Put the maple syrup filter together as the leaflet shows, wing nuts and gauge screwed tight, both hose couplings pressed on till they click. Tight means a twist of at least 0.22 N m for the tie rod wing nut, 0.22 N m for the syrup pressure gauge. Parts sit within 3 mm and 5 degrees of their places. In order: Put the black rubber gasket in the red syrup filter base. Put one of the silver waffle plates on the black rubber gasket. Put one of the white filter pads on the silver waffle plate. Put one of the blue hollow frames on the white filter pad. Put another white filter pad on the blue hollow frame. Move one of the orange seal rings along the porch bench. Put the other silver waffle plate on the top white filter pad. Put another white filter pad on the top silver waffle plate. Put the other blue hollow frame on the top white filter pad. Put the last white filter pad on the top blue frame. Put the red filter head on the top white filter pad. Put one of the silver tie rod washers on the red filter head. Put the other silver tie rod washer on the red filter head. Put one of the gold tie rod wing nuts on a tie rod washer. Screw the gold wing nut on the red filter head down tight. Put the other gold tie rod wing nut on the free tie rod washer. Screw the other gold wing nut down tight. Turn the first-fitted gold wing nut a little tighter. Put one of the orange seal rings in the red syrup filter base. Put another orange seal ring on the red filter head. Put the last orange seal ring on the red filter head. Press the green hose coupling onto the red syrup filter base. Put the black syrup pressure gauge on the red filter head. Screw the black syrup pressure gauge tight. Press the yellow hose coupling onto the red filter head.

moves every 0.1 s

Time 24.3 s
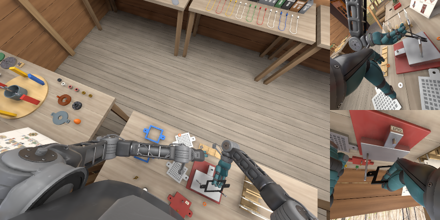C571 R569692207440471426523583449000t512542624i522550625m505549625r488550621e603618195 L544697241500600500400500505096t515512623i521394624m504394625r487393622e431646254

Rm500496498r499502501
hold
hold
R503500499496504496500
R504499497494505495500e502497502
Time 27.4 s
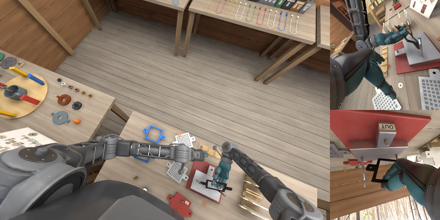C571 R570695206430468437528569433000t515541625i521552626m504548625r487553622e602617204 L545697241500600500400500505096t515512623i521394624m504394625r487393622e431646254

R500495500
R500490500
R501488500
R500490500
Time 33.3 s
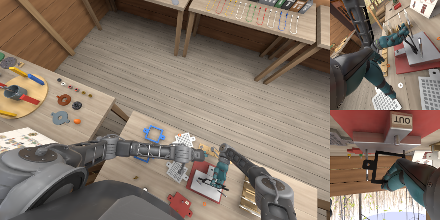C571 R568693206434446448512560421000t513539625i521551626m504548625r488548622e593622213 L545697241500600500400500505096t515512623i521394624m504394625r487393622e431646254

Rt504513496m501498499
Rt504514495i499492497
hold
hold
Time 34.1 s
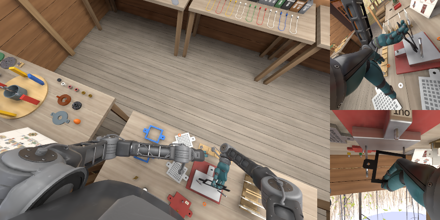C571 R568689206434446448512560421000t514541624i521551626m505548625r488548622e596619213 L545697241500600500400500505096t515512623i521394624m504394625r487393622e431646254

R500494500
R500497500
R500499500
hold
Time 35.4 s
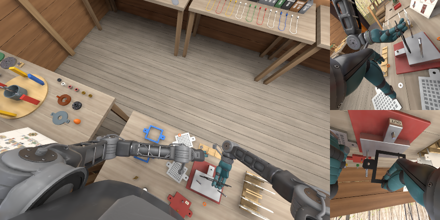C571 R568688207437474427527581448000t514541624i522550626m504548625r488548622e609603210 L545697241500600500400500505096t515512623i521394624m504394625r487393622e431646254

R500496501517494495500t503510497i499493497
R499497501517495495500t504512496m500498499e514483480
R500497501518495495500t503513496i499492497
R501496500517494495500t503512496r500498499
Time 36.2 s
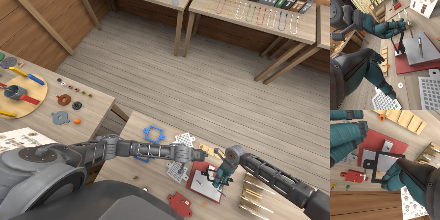C571 R569687207450520416543590496000t514541624i522550626m504549625r488547621e619588195 L545697241500600500400500505096t515512623i521394624m504394625r487393622e431646254

R499496500517494495500t503512496i498492497
R500497499517494495500
R500498498517494495500i499490496e503495472
R500497498517494495500
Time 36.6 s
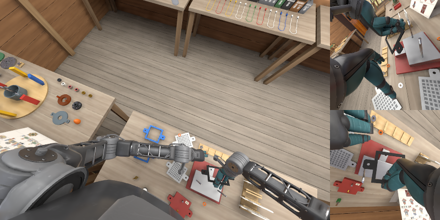C571 R569686207460545420549584523000t514541624i521551626m504548625r488548621e621584185 L545697241500600500400500505096t515512623i521394624m504394625r487393622e431646254

R499497498517495495500t503512496
R500497499518495495500r500499500
R499498499518494495500
R499498498517494495500t503509497i500492497
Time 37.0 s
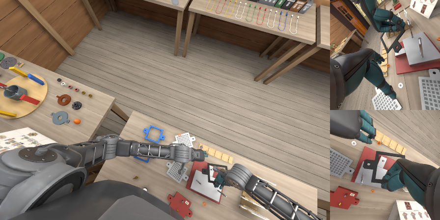C571 R569686207470567432551571548000t514541624i521550625m504548625r488548621e622581173 L545697241500600500400500505096t515512623i521394624m504394625r487393622e431646254

R499498498517494495500t502507498i500494498m500499500e495499468
R500498498518494495500
R500498497518494495500t502508498
R500498498518494495500t503510497i499491497m500498499
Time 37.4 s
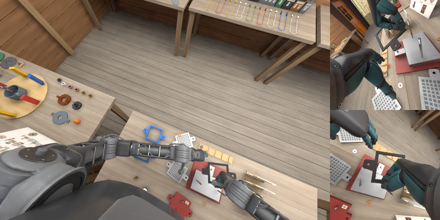C571 R569686207482586452550550570000t514540624i522551626m504549625r488547621e620579161 L545697241500600500400500505096t515512623i521394624m504394625r487393622e431646254

R500498498518495495500t503512496
R499498498518495495500t503513496i498490496m501497499
R500499498518494495500
R500499498517494495500t503514495i498490496
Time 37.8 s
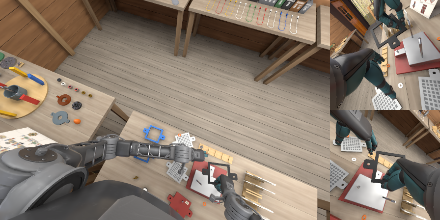C571 R570685207492596474547526584000t514541624i521550626m504548625r488547621e617576152 L545697241500600500400500505096t515512623i521394624m504394625r487393622e431646254

R500499498517494495500t504515494i499489495m500497498r500499500
R500499498516495496500t503513495i499490496m500498498
R500500498513496496500t503508498i499493497m500499499
R500500499508497497500t501506498i500494498
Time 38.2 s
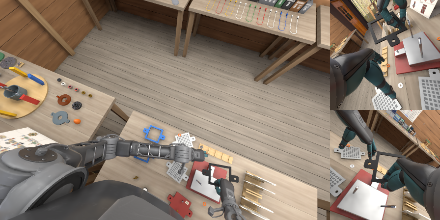C571 R570685207500600495541504591000t514541624i521550626m504548625r488546621e616575148 L545697241500600500400500505096t515512623i521394624m504394625r487393622e431646254

R500500500504498499500
hold
R501500500501500500500
Rt502507498
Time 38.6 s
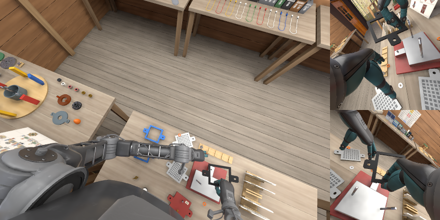C571 R570685207500600499539500592000t514540624i522550626m504548625r488546621e616575148 L545697241500600500400500505096t515512623i521394624m504394625r487393622e431646254

R500500500
hold
Rt502509497i498493497
R499500499499501501500t502511497i498491497m500498499
R497503493498503505500
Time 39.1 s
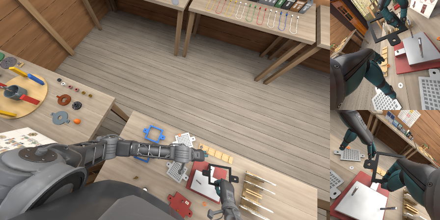C571 R570685207500600499540501592000t514541624i521550625m504548625r488546621e616575148 L545697241500600500400500505096t515512623i521394624m504394625r487393622e431646254

R495506486496507509500t502509497i499493497
R493508481495509511500t502507498i499493498m500499500
R492509481494509513500
R492509481494509513500
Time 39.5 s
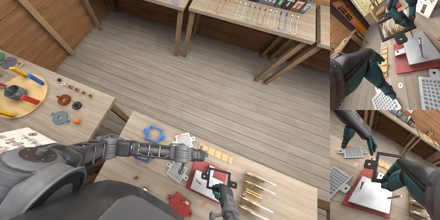C571 R566688200484599493549514586000t514541624i521551626m504548625r488546621e615573146 L545697241500600500400500505096t515512623i521394624m504394625r487393622e431646254

R492509481494509513500t502508498m500499499
R491509480494510513500t502507498
R492509480495510513500
R493508482495508512500
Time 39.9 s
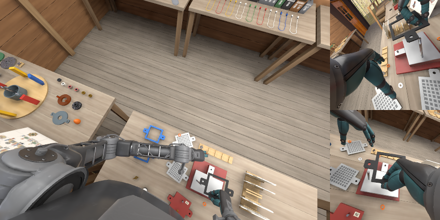C571 R562692191465593489556530577000t514541625i521551626m504548625r488546621e614572144 L545697241500600500400500505096t515512623i521394624m504394625r487393622e431646254

R495507486496506509500
R497504492497504506500
R498502496
hold
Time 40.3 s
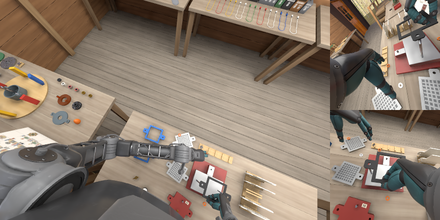C571 R560694187455589488558539572000t514541625i521551626m504548625r488546621e614571144 L545697241500600500400500505096t515512623i521394624m504394625r487393622e431646254

R500500500500500500500
hold
hold
R500502500501500500500
R499504499502499500500
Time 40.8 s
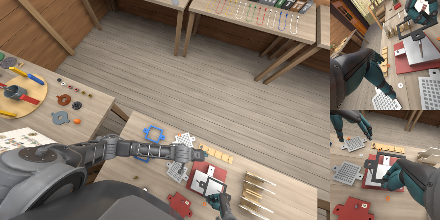C571 R560694187455589488558539572000t514541625i521551626m504548625r488546621e614571144 L545697241500600500400500505096t515512623i521394624m504394625r487393622e431646254

R498504499502499501500
R499504499502499501500
R499504499
R499504499
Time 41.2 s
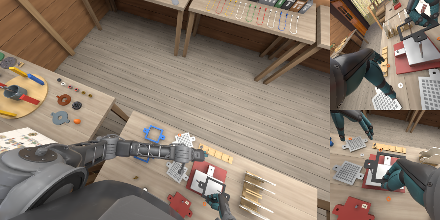C571 R560696187454588490556538574000t514541625i521551626m504548625r488546621e614573145 L545697241500600500400500505096t515512623i521394624m504394625r487393622e431646254

R500503500
hold
R501501501
R500502501
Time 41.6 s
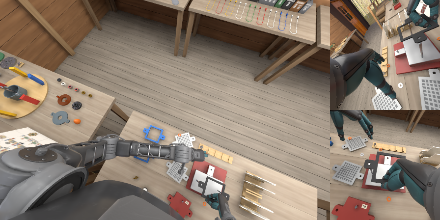C571 R560697187454588490556538574000t514541625i521551626m504548625r488546621e615574146 L545697241500600500400500505096t515512623i521394624m504394625r487393622e431646254

R500503501
R500504499
R500503499
R500502499
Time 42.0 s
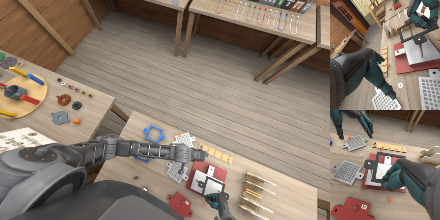C571 R560698187454588490556538573000t514541625i521551626m504548625r488546621e615575147 L545697241500600500400500505096t515512623i521394624m504394625r487393622e431646254

hold
R500500500
hold
hold
R500507500
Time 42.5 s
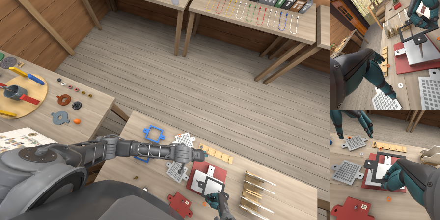C571 R560699187454588490556538573000t514541625i521551626m504548625r488546621e615575147 L545697241500600500400500505096t515512623i521394624m504394625r487393622e431646254

R500514500
R500517501
R500517501501500499500e500517508
R500518500e500515505
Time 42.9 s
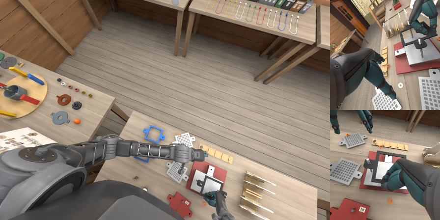C571 R560706187455589490556537574000t514540625i521550626m504548625r488546621e616581151 L545697241500600500400500505096t515512623i521394624m504394625r487393622e431646254

R499518499e499516506
R500517501e499515507
R501517500
R500517500
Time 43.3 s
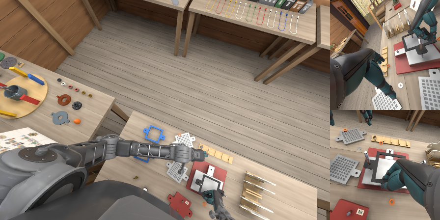C571 R560714187455589490556537574000t514541625i521551626m504548625r488546621e616588154 L545697241500600500400500505096t515512623i521394624m504394625r487393622e431646254

R500515501t501505498i500495498
Rt500502500i500498500
R501502500t500499500i500501500m500501500r500501500
R501499500t500497500i500504501m500504500r500504500
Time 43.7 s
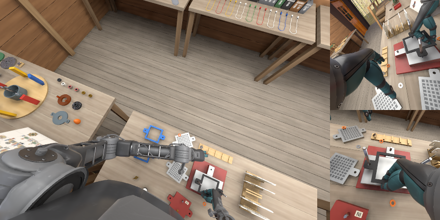C571 R560717187455589490556537574000t514538625i521552626m504549625r488546621e615591156 L545697241500600500400500505096t515512623i521394624m504394625r487393622e431646254

Rt500496500i500504500m500506500r500506500
R500499500t501484499i500519499m500514500r499516501
R501499500t502471498i500534497m500524501r499526501
R501499501t501477499i499528497m500526500r499529501
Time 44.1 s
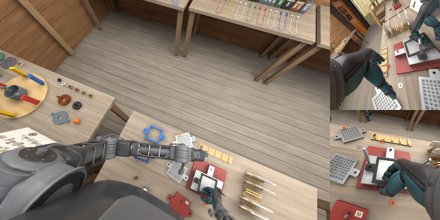C571 R560716187455589490556537574036t515518624i521574625m504566624r487563621e615591155 L545697241500600500400500505096t515512623i521394624m504394625r487393622e431646254

R501499501t500487500i500516499m500520501r499522500
R501501502m500514501r500519501
R501502502m500512501r501518500
R501502503t500501500m500512501r501517500
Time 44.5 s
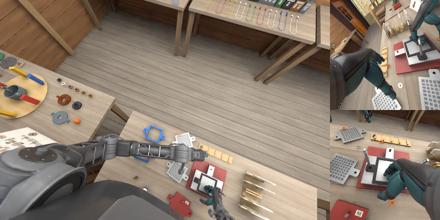C571 R560715187456589490557537574054t515511625i521583625m504578624r488576620e615590155 L545697241500600500400500505096t515512623i521394624m504394625r487393622e431646254

R501502503i500499500m500512501r500517500
R501502503m500511502
Rm500510502r499513501
R501502503m499509502r499512502
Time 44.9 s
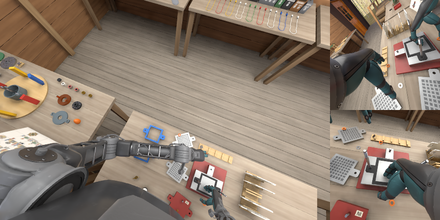C571 R560714187456589490557536574055t515512624i521582625m504582624r489582619e615589155 L545697241500600500400500505096t515512623i521394624m504394625r487393622e431646254

Rm499509502
R501503503r498511502
R501503503r498512502
R501503503r498512502
R501503503r498512502
R501503503m500506501
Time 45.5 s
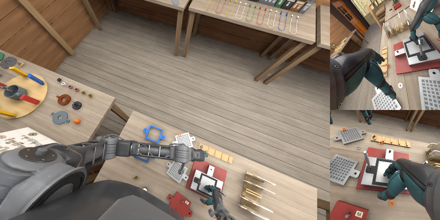C571 R560714188456589490557536574056t515512624i521582625m504585625r488582622e615589155 L545697241500600500400500505096t515512623i521394624m504394625r487393622e431646254

Rm500505501
Rm500504501
Rm500503501
R501503502r498513501
R501497502m500502501
R501488502m500501501
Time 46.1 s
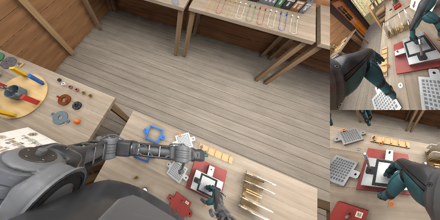C571 R561712188456589490557536574057t515512624i521582625m504587626r486590623e616588154 L545697241500600500400500505096t515512623i521394624m504394625r487393622e431646254

R500478501m500497500r499510500
R499469500m500496499r501495499
R500462500m500496499r502491499
R500458500r501490499
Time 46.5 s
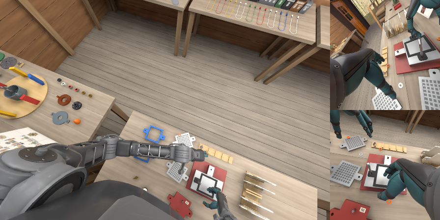C571 R561699188456589490557536574055t515512624i521582625m504582626r487587622e615577148 L545697241500600500400500505096t515512623i521394624m504394625r487393622e431646254

R500457500r501494499
R500459500r500496500
R500468500
R499478500r500499500
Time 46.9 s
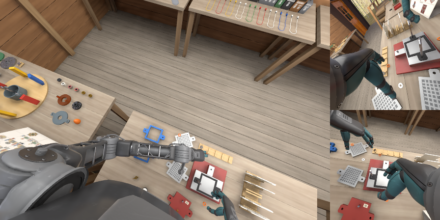C571 R560683188456589490557537574055t515512624i521582625m504582626r487582622e612562140 L545697241500600500400500505096t515512623i521394624m504394625r487393622e431646254

R499488500
R500494500
hold
hold
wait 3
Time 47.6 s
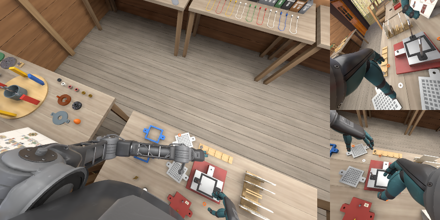C571 R560681188455589490557537574055t515512624i521582625m504582626r487582621e611558139 L545697241500600500400500505096t515512623i521394624m504394625r487393622e431646254

B500504497
B500514490
B499528479
B497542468
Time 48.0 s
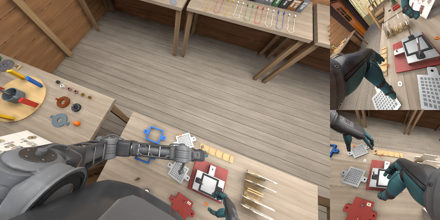C571 R559684189455589491558537573055t515512624i521582625m504582626r487582621e608562139 L544700242500600500400500506096t515512623i521394624m504394625r487393622e430649257

B496553460
B494559455
B492561453
B490559455
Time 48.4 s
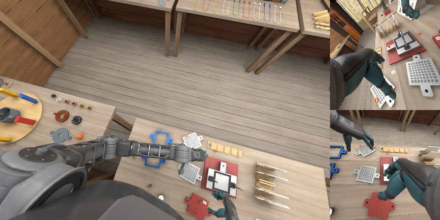C570 R557682189455589491558537573055t515512624i521582625m504582626r487582621e607559139 L542697242500600500400500507096t515512623i521394624m504394625r487393622e428646257

B489553460
B490542467
B492529476
B495515487
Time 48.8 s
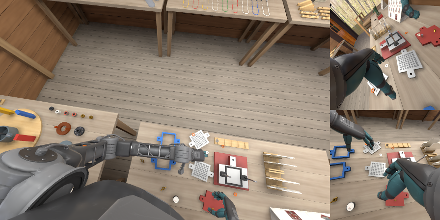C571 R559681187455589491557537573055t515512624i521582625m504582626r487582621e610558137 L544697240500600500400500506096t515512623i521394624m504394625r487393622e431646254

hold
hold
hold
hold
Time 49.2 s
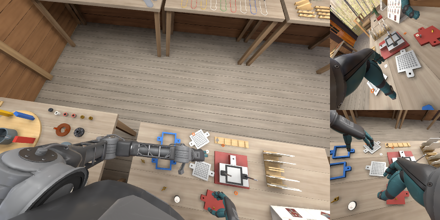C571 R561681188455589490557537574055t515512624i521582625m504582626r487582621e611558138 L546697241500600500400500505096t515512623i521394624m504394625r487393622e431646254

hold
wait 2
Li499500500m500508500r500502501
Li497500500m500530494r500525500
Li495500500m501553474r501555484
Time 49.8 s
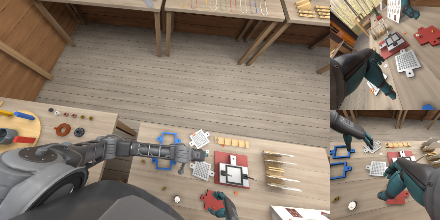C571 R561681188455589490557537574055t515512624i521582625m504582626r487582621e611558138 L545697241500600500400500505096t515512623i520394624m504405625r487400623e431646254

Li495500500m502551453r502560458
Lm502531457r502539446
Lm501510475r501512463
Lr501501484
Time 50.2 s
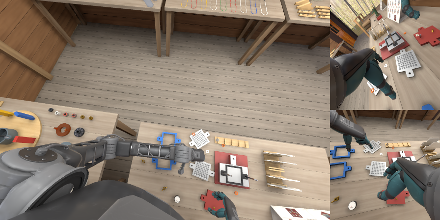C570 R563679192455589490557537574055t515512624i521582625m504582626r487582621e613557143 L547695245500600500400500505072t515512623i515395624m506456577r489460571e433644258

Lm500500498r501500495
Lm500500499
hold
Rt500497500i499504501m500494498r500498500
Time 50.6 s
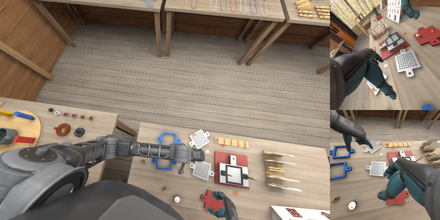C570 R563679192455589490557537574055t515512624i521582625m504582626r487582621e613557143 L547695245500600500400500505072t515512623i515395624m506457575r490460566e433644258

Rt500489501i497512501m500478487r500484494
Rt500481500i495516500m501466468r501466477
Rt500480499i495515499m502472459r502462454
Rt501486498i497512498m502484468r503476453
